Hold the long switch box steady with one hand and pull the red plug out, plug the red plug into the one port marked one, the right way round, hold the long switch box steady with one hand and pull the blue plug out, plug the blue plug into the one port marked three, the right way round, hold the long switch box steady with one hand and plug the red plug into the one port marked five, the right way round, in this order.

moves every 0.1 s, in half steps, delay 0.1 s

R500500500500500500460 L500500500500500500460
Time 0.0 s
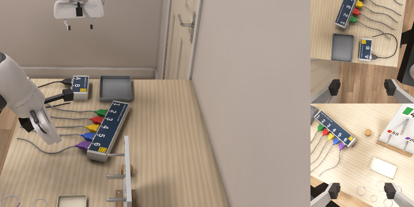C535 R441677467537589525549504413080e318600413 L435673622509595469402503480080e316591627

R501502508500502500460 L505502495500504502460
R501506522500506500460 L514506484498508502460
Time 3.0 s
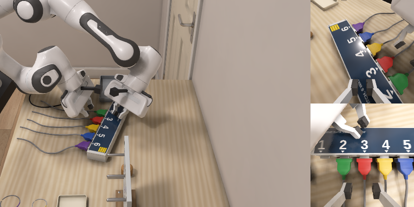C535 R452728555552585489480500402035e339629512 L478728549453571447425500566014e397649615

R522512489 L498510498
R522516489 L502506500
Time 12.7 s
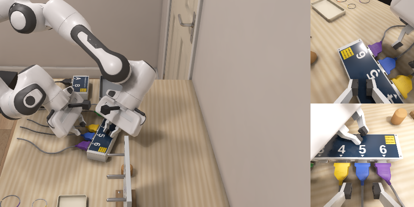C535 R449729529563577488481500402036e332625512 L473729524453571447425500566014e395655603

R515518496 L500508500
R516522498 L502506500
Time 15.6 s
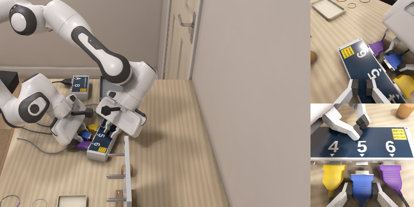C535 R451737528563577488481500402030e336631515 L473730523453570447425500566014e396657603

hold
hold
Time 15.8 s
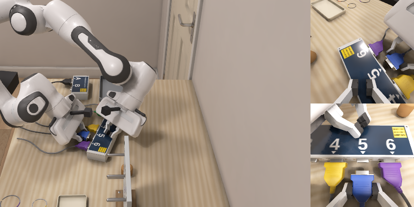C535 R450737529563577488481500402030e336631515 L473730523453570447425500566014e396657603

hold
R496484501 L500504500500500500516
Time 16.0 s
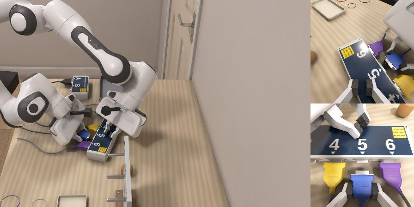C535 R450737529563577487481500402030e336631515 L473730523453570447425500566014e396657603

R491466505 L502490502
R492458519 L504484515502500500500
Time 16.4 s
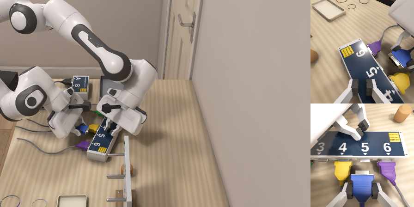C535 R449730531563577488481500402030e333627513 L474727526453571447425499566015e396656604

R512492582 L517496559507494509500
R515504587 L519496561507494509500
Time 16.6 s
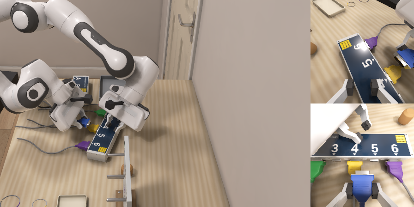C535 R449728539562577487480500402030e331627514 L476727531452570448423495564030e396655606

R517510575 L519498561507494509500
R516528548 L515504556509494511500
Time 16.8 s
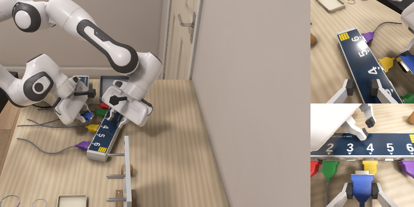C535 R451729548562577487480499402030e331631516 L478726538451570448422491562030e397656608

R517544522 L514508550509494511500
R522540503 L508512531507496509500
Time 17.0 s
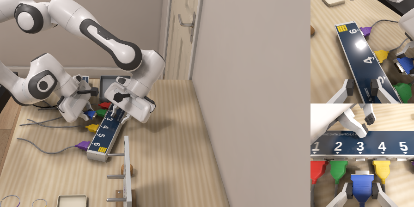C535 R453732553562577487480499402030e333635518 L480727545449570449421486559030e398657610

R523526497 L504514517505496507500
R515510496 L501510506503498504500
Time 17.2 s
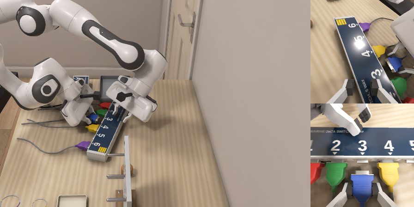C535 R455736553563577487480500402030e336639519 L481729548448569450420482557030e399660611

hold
R500500500
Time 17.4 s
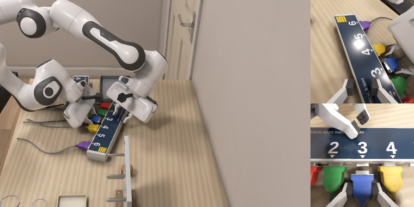C535 R456737553563577488481500402030e338640519 L481730548448569451420480557030e399662611

hold
hold
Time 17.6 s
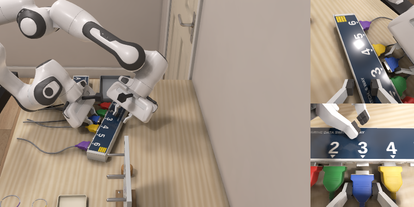C535 R456737553563577488481500402030e338640519 L481729548448569451420480557030e399663611

R504500499 L498504500
R508500497500498500500 L498508500
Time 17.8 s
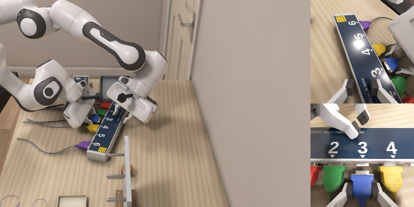C535 R456737553563577488481500402030e338640519 L481730548448569451420480557030e399663611

R510500497 L498510502
R510498497 L496508501
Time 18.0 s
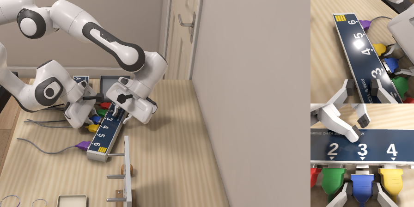C535 R458737552563577488481500402030e339640519 L480730548447569451420480557030e399663611

R508500499 L496508501
R512500498 L496510501
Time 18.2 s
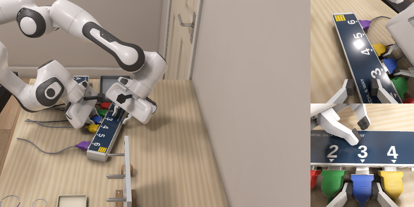C535 R458737552562577488481500402030e340640518 L480730548448569450420480557030e399662611

R514498498 L494512503
R519498496 L492514501
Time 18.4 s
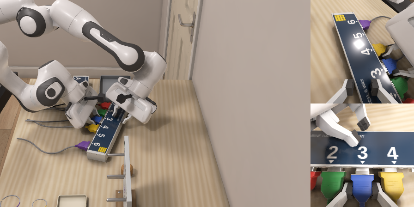C535 R459737552562577488481500402030e340640518 L480730548448569450420481557031e399661611

R523498495 L490514501
R525498495
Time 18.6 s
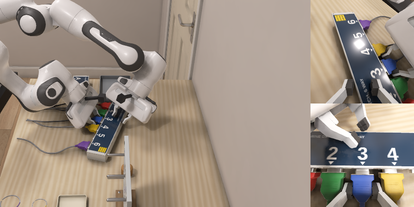C535 R459737552562577488481499402030e340640518 L480730548449570450420481556031e399660611

R525498495 L488514502
R523498495
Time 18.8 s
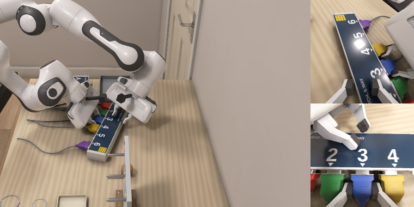C535 R460737552562577488481499402030e341641518 L480730548449570450419482556032e399660612

hold
R519498494 L486514498501502504500
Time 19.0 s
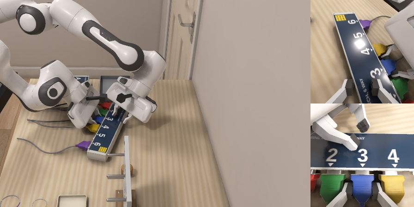C535 R460737552562578488481500402030e342641518 L480730549449570449419482556032e399659612

R511498493 L486514498
R503498494 L490514499
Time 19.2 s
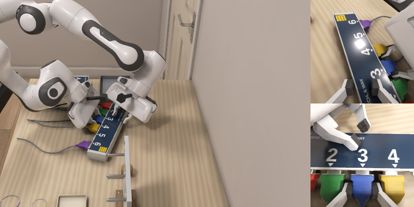C535 R460737552562578488481500402030e342640518 L480730549450570449419482556032e398659612

R496498498 L494512497
R492498497500500498500 L496512498
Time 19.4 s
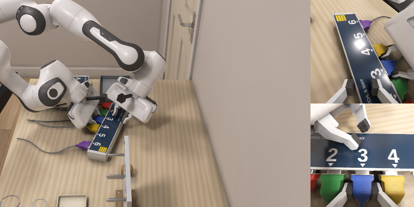C535 R460737552562577488482500402030e342640518 L480730548449569450419481556031e399660612

R492498499 L498510498
R492498499
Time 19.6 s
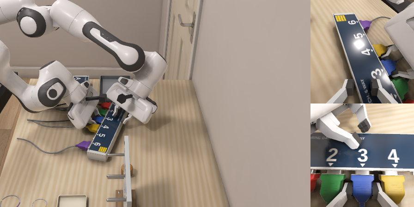C535 R460737552563577489482500402030e341640518 L480730548448569450420480556030e399662611

hold
L498510502
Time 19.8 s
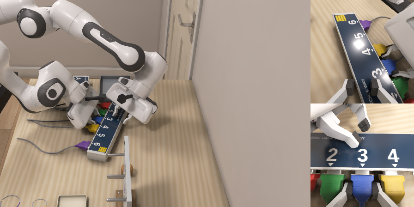C535 R460737552563577489482500402030e341640518 L480730548448569450420480556030e399663611

hold
R496498500500502500510
R496498500500502500506e489504507
Re489504507
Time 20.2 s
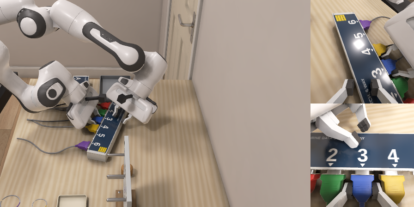C535 R460737552563577489482500402030e341640518 L480730548448569450420480556030e399663611

hold
R496498500
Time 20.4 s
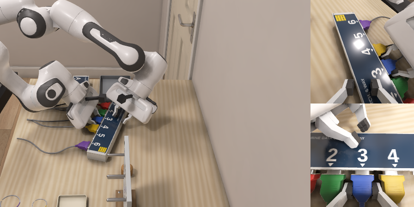C535 R460737552563577489482500402030e340641518 L480730548448569450420480557030e399663611

hold
R498498500 L500508500
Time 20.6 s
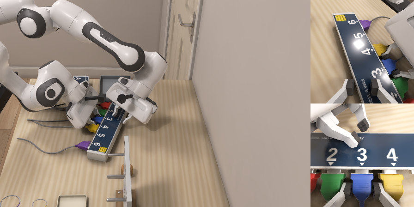C535 R459737552563577488482500402036e340641518 L480730548448569450420480557030e399663611

R490486503500500502500 L500494500
R477470507501500506500 L502480502498500498484
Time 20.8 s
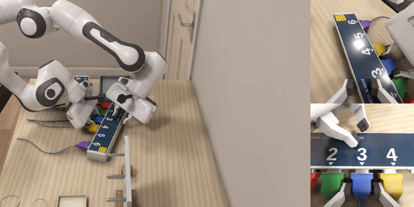C535 R459737552563577488481500402036e339641519 L480730548448569450420480556030e399663611

R468458514501500506500 L503476521495504493500
R469456524501500506500 L504482545491508489500
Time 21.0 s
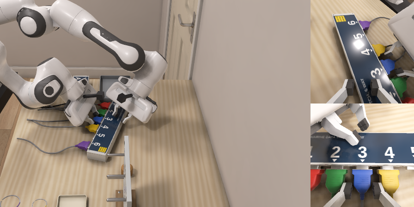C535 R457734553561578489481500402036e338637517 L480729548448569450420480557030e399661611

R488468549501500508500 L506492567490508487500
R509480570501502508500 L507492573490508487500
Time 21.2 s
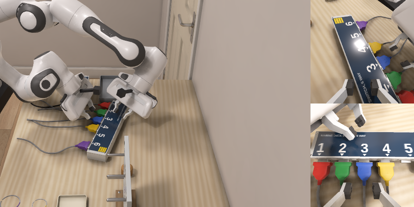C535 R453729555559580489482500402036e335632516 L481727553449570449421486560021e398656614

R520492583501500508500 L507498575490508487500
R522494585501500506500 L505504571492508487500
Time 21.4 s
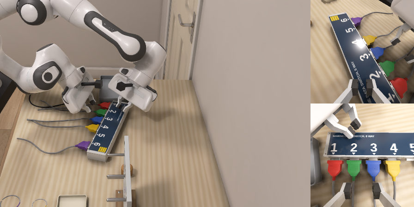C535 R454727563557582489481500402036e337633516 L482726561451570448422493563014e398651619

R522502565501500506500e529542508 L504510551
R519510541503500506500e526536505 L501516526
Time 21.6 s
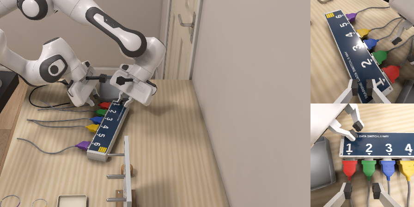C535 R456726572555583489481500402036e341638516 L482726569453570447424499565014e397648623

R512510518 L499512508500500500500
L501504504
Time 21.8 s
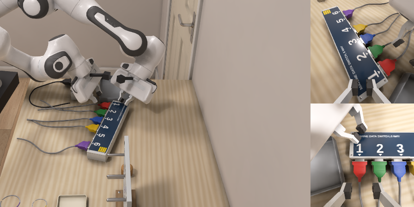C535 R458727577552585489480500402036e344642517 L482728572453571447425500566014e397648624

R500500502500498500500
L500500500
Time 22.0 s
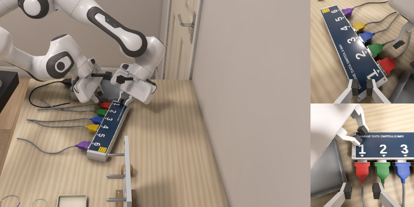C535 R459727578552585490480500402036e345643517 L482729573454571446425501566014e397648624

hold
R500502500
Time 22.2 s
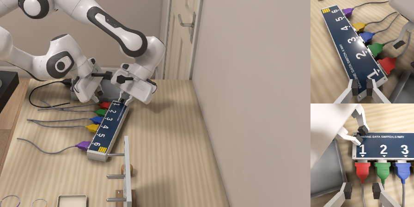C535 R459727578552585490481500402036e345643517 L482729573454571446425500566014e397648624

R504506499 L502504500
R508512499 L502506500
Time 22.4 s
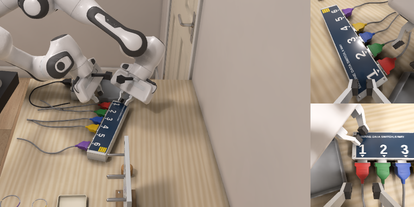C535 R459727578552585490481500402036e345643517 L482729573454571447425500566014e397648624

R512518498 L500508500
R514522498 L500506498
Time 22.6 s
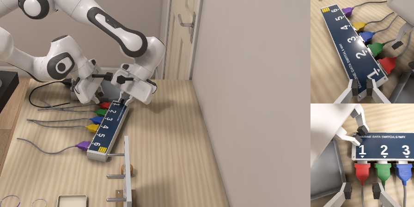C535 R460729578552585490481500402036e346644517 L483729573454571447425500566014e398649624

R516526498 L502506498
R517528496 L502508498
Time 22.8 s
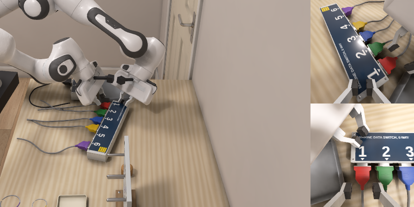C535 R461731577552585490481500402036e347646517 L483730573454571447425500566014e398649624

R513520496 L502510500
R508514499 L502512500
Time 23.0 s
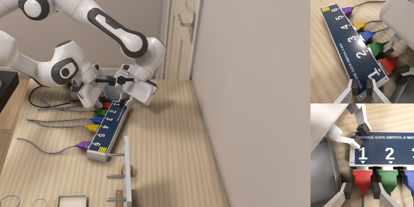C535 R463734577552585489481499402036e349649517 L483730573454571447425500566014e398649624

R506508501 L502516500
L502518500
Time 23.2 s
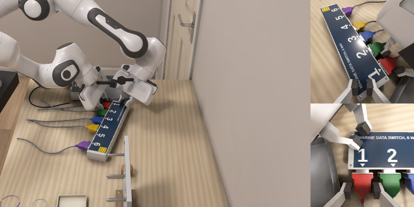C535 R464735577552585490481500402036e350650517 L483730573453571447425500566014e398650624

hold
R500502500500500500464 L502518500
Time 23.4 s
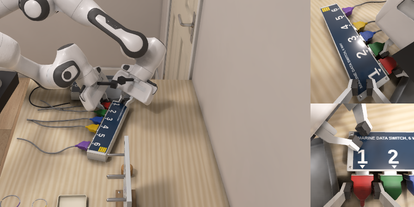C535 R464736577552585490481500402036e350651517 L483730573453570446425500566014e398650624

hold
hold
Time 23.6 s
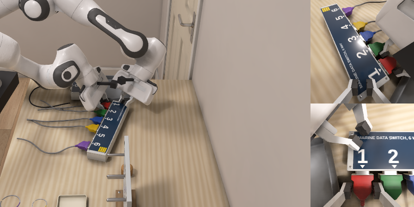C535 R464736577552585490481500402036e350651517 L483730573453570446425500566014e398650624

hold
hold
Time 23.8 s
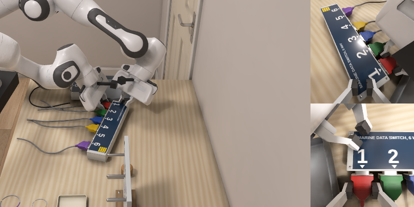C535 R464736577552585490481500402030e350651517 L483730573453570446425500566014e398650624

hold
R500500502
R496500501
R492500503
R490500503
R487500504
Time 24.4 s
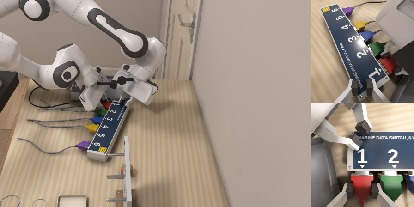C535 R464736577552585490481500402030e350651517 L483730573453570446425500566014e398650624

R483500504
R481500506
R479498505
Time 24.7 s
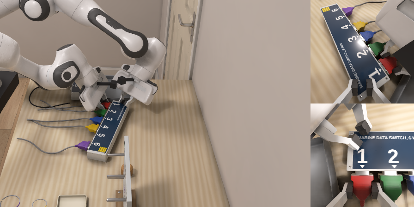C535 R464736577553584490481500402030e350650517 L483730573453570446425500566015e398650624

R479498505
R479496505
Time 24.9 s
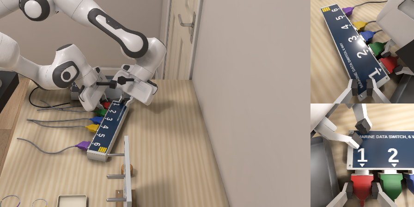C535 R464736577553584490481500402030e350650517 L483730573453570446425500566014e398650624

R490494503
R496494500
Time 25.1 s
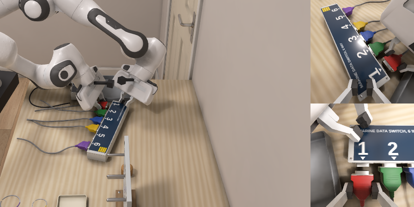C535 R461736578552585490481500402030e348649518 L483730573453570446425500566014e398650624

R494492501
hold
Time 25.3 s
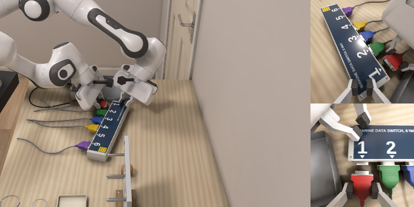C535 R460735577552585490481500402030e347648518 L483730573453570446425500566014e398650624

R500498500
hold
